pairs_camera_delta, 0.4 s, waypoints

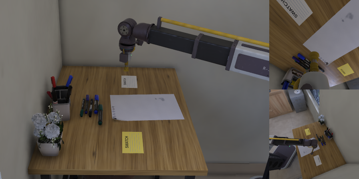R -37 -84 1497, -4 87 48, 92 22 -32, 40. Camera 786, 5 -87 -49

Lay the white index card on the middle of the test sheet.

position x=+7 y=+7 z=+162 rotation rx=+0.4 ry=-4.6 rz=-2.6
